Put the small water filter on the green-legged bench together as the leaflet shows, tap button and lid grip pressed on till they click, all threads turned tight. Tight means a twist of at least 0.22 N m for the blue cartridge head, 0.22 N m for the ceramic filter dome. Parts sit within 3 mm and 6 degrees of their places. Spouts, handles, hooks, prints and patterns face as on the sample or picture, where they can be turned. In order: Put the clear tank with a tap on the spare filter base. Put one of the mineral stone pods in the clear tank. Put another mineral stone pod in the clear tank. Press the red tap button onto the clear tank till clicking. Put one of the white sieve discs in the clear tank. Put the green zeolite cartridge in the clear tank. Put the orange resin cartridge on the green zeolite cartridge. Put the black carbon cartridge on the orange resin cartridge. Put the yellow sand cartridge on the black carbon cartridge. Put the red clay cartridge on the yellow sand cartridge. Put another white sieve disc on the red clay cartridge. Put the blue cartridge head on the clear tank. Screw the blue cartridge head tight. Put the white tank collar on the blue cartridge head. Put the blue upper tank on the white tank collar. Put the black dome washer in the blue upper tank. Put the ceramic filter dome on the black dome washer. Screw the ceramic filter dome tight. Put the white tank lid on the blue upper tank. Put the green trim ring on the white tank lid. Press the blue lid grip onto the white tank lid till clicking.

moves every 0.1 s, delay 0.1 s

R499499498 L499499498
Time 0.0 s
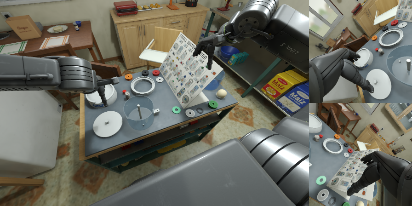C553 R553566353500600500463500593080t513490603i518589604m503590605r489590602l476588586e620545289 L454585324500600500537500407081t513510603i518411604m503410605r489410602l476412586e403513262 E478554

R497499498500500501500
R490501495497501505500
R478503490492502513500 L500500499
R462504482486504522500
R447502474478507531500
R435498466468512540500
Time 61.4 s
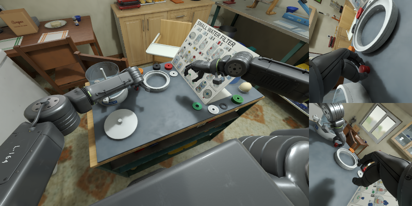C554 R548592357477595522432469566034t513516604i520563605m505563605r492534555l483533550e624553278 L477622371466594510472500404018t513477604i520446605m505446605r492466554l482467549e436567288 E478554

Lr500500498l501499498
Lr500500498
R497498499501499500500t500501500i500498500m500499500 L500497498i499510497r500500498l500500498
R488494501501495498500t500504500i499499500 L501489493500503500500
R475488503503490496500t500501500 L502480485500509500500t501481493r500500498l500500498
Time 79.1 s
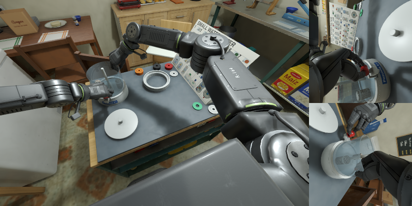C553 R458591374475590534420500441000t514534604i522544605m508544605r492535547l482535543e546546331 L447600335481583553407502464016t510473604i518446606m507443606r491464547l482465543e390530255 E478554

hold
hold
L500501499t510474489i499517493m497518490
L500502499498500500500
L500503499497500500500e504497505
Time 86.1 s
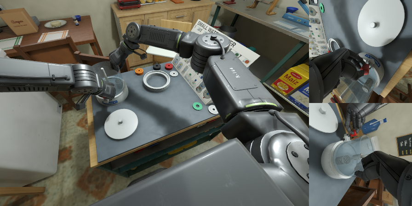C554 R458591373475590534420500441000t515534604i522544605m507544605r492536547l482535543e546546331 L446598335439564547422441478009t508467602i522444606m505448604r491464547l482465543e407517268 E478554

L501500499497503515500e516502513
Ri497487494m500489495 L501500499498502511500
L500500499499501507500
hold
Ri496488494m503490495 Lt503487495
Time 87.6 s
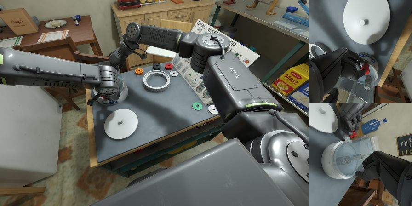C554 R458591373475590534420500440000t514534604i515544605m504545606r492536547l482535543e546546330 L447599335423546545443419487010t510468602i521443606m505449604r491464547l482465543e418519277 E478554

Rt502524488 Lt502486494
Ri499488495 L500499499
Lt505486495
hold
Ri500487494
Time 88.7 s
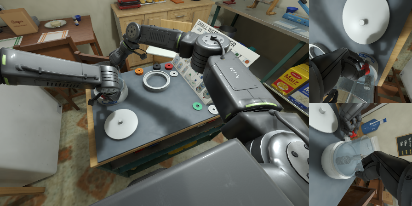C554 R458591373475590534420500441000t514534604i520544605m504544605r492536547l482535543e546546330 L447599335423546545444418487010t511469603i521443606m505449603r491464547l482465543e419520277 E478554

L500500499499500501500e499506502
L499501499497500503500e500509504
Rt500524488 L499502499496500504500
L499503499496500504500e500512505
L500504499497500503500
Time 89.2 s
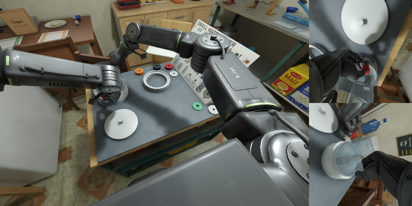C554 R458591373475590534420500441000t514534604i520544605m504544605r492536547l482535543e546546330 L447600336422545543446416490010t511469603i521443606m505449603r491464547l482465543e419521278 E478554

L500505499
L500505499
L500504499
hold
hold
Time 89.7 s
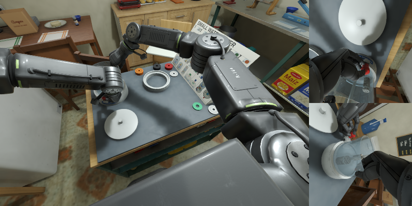C554 R458591373475590534420500441000t514534604i520544605m504544605r492536547l482535543e546546330 L447602336421544542448415492010t511469603i521443606m505449603r491464547l482465543e419524280 E478554

L500500498
Rt499524488
hold
Lt504484494i497515495m500504498
Lt506476489i497520493m500508496
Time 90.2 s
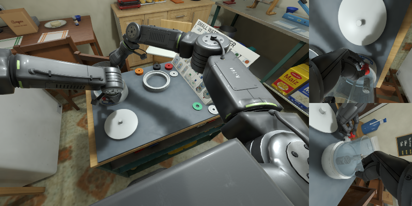C554 R458591373475590534420500441000t514534604i520544605m504544605r492536547l482535543e546546330 L447602335421544542448415492010t510469603i521443606m505449603r491464547l482465543e419525280 E478554

L499501499t508465477i495527488m499515492r500500501
L499502499t509462474i495529487m499517491
L499503498t510462473i493530486m500517490
L499504498t510464474m502515492r500500499
L498506498t508465475i495526487
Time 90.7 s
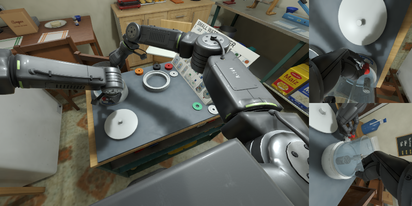C554 R458591373475590534420500441000t514534604i520545605m504544605r492536547l482535543e546546331 L447602336421544543448415492001t511465601i521448606m504455601r491464548l482465543e419525280 E478554

L495507501t508470480i497517492m499508496
L495508501t507473484i498513494m499506497r500500501
Lt507478488i499503499m498504499l501501501
L495508501t506482492i501501500m498501500
Lt506487495i502498501m499499501r500501502l501501502
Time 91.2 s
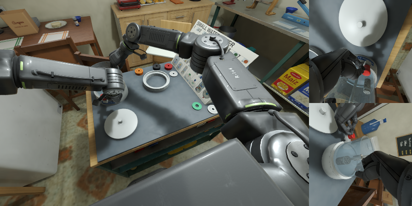C553 R458591374474590534420500441000t513534604i520545605m504545605r492536547l482535543e545547332 L447603336421543543449415491000t508464601i516462601m506456601r491464548l482465543e419525281 E478554

Lt506492498i502496502m500497502
Rt498523488 Lt505497500i501494503m500495502r500501502l500500502
Lt505498500i501494502m500495502r500501502l500500502
Lt506497500r500501502l500501502
Lm500499500r500500502
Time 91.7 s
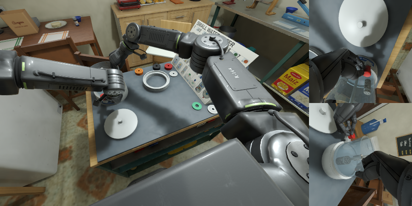C553 R458591374474590534420500441000t513535604i520545605m504545606r492536547l482535543e545547331 L447603336421543543449414492001t507468603i519456604m505452603r491465550l482466546e419526281 E478554

Lt506493499i500501500
R498500500 L498500500500500500500t506492498m500501500
Lt507490497m500502499
L498501500t507490497i500502499
Lt505494499i500499500m500500499
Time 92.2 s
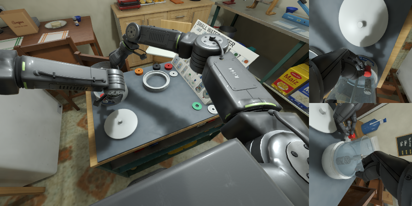C553 R458591374475590534420500441000t513534604i520545605m504544605r492536547l482535543e545547331 L448603336420543543449414491001t508467603i519456604m505451604r491466552l482467547e419525281 E478554

Lt505497499m500498501
hold
Lt505497499l501500501
hold
hold
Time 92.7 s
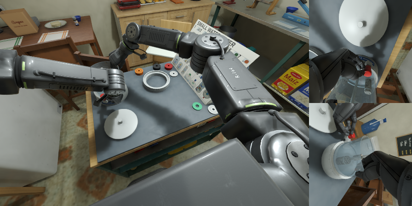C554 R458591373475590534420500441000t513534604i520545605m504545605r492536547l482535543e545546331 L448603335420543543449414492002t509468603i519455604m505450604r491465552l482467547e420525281 E478554

hold
hold
hold
hold
hold
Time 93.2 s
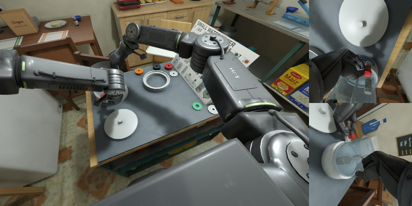C554 R458591373475590534420500441000t513534604i520545605m504545605r492536547l482535543e545546331 L448603335421543543449414492002t509468603i519455604m505450604r491465553l482467548e420525281 E478554

hold
hold
hold
hold
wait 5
Rt498523489i497489495m500487493
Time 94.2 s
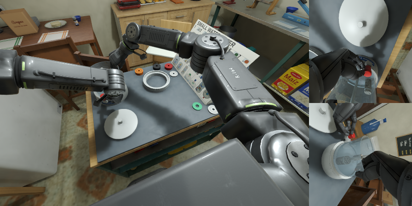C554 R458591373475590534420500441000t513534604i520545605m504544605r492536547l482535543e545546331 L448603335421543543449414492002t509468603i519455604m505450604r491465553l482467548e420525281 E478554

hold
hold
hold
hold
hold
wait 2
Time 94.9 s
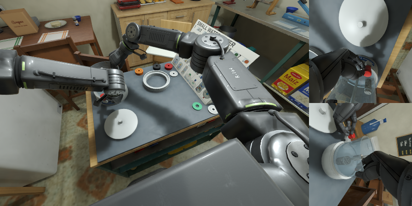C553 R458591373475590534420500441000t513534604i520544605m503544605r492536547l482535543e545546331 L448603335421543543449414492002t509468603i519455604m505450604r491465553l482467548e420525281 E478554

hold
hold
hold
hold
hold
hold
hold
hold
hold
Rt497523488
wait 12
L497496499500500497500
Ri497488495m501487492 L497490499499501494500t504502501i501495501m500496501r500501501
L496489499499502490500t503512502i501486502m500489501r500500502l500500501
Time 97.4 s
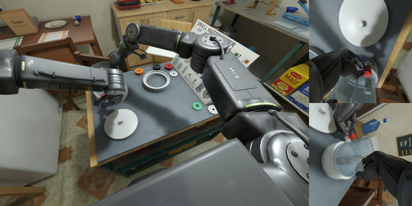C554 R458591373475590534420500441000t512534604i520544605m503544605r492536547l482535543e545546331 L448603335421543543449415492002t509467603i519455604m505450604r491465553l482467548e419525281 E478554

L495491499498502485500t501520502i501481501m500485501r500501502
Ri496490495m498489494 L495493499498503479500t500517501i500485500r500500502l500500502
L493495499497504474500
L492495500497505471500i500497500
L491495500497506470500
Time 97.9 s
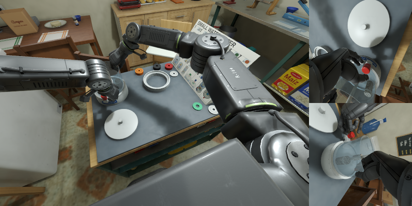C554 R458591373475590534419500441000t512533604i521543605m507543605r492536547l482535543e546546330 L447600335436563544429430497037t512485604i520436605m505435605r492466555l482467550e408526273 E478554

L491495501497506470500
L491496501497505470500
Rt499524488m497490494 L491497501498505470500e477531479
L491498500498505471500
L492499500498505474500
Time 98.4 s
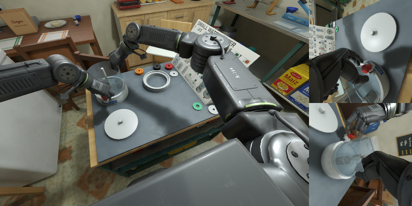C554 R458591373475590534419500441000t512533604i521543605m507543605r492536547l482535543e546546330 L444599336474586544405469507039t512486604i520435605m505435605r492466555l482467550e393537261 E478554

L493503500498504478500
L496509500499503484500
L498515500499501490500
L500512499500501495500
hold
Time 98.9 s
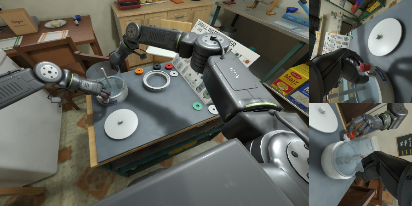C554 R458591373475590534419500441000t512533604i521543605m507543605r492536547l482535543e546546330 L443602336504591542401499512039t512486604i520435605m505435605r492466555l482467550e389549256 E478554

hold
L501500499
Rt500524488m497489493
hold
hold
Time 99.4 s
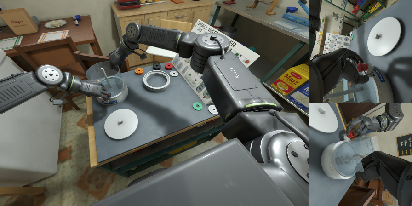C554 R458591373475590534420500441000t512533604i521543605m505544605r492536547l482535543e546546330 L443603336506591542401501513039t512486604i520435605m505435605r492466555l482467550e389551256 E478554

L501499499
L502499499
hold
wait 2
L502497499t500496500i500503500m500503500
L503495499500500501500t500494500i500505500m500505500
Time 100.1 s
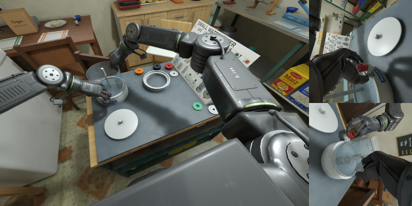C554 R458591373475590534420500441000t512533604i521543605m504544605r492536547l482535543e546546330 L443603336506591542401501513039t512486604i520435605m505435605r492466555l482467550e389551256 E478554

R501499498
Lt500495500i500505500m500505500
Lt500496500i500505500m500505500
Lt500496500i500505500m500505500
Lt500496500i500505500m500505500
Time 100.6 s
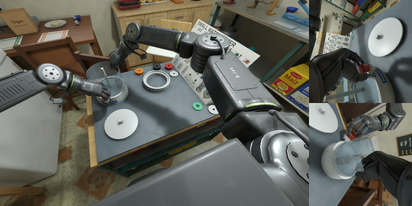C554 R458591373475590534420500441000t512533604i521543605m504544605r492536547l482535543e546546330 L443602336505591542401500513025t512479604i520441605m505441605r492466555l482467550e389550256 E478554

Lt500496500i500499500m500505500
Lt501495499i500502499m500502499
Rt501525488i496489495m501489494 Lt502484495i499508498m500506497r500500498l500500498
Lt502479492i499511497m500509495
Lt502481493r500500497l501500498
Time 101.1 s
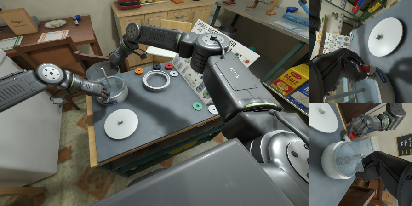C554 R458591373475590534419500441000t512533604i520544605m503544605r492536547l482535543e546546330 L443602336505591542401500513019t513476604i520444605m505444605r492466555l482467550e389550256 E478554

Lt502480493i498511497m500511496l501499498
Ri499488494m503488493 Lt502476491i497514496m499513495r500500498
Lt504466483i497519493m499518492r500500498l500500498
L501501499t505464481i497519492m499519491r500500498l500500498
L501502499t505462479i497520492m500520490r500500498
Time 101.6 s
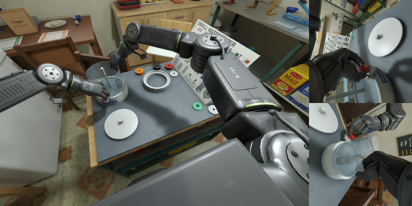C554 R458591373475590534420500441000t512533604i518543605m505544605r492536547l482535543e546546330 L443602336505591542401500513017t512475604i520445605m505445605r492466552l482466546e389550256 E478554

Rm498489494 L501503499i497520492r500500498l500500498
L500503499t507459474i497523490m502521488r500500498
L501504500t507457472i496525489m505520489r500499498l500499498
L501504499m504521488
L501505499i495525488m502523487r500499499
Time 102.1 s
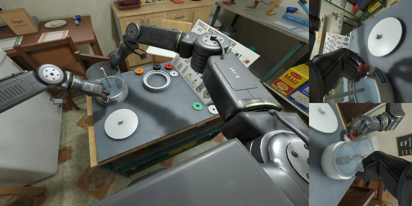C554 R458591373475590534420500441000t512533604i519543605m507543605r492536547l482535543e546546331 L443603336505591542401500513015t512473603i521446605m502446605r492466549l482466544e389551257 E478554

hold
hold
L500507500499500500500
Ri498489495 L501509500r500499499l500499500
L501510500
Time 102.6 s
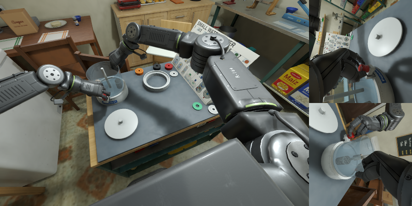C553 R458591373475590534420500441000t512533604i519543605m507543605r492536547l482535543e546546331 L443603336505590542401500513015t511473603i521446605m503446605r492465548l482465543e389551257 E478554

L500512500i495524489
L500513501
L500514501
Rt502525488m497488493 Le503501505
L500513501
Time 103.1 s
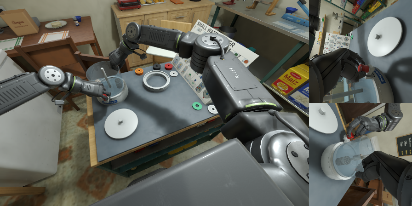C553 R458591374475590535420500441000t512533604i518543605m507543605r492536547l482535543e545546332 L443604337506590543401500512015t510473603i521447605m503445604r492464547l482464543e389552258 E478554

hold
hold
hold
R500501501 L500501501500500500500
hold
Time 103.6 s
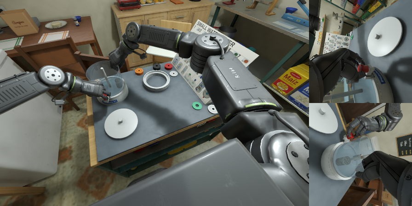C553 R458591374475590535420500441000t511533604i518544605m504544605r492536547l482535543e545546332 L443604337506590543401501512015t509473603i521447605m503445604r492464547l482464543e389551258 E478554

hold
Rt503525488m500489494
hold
hold
hold
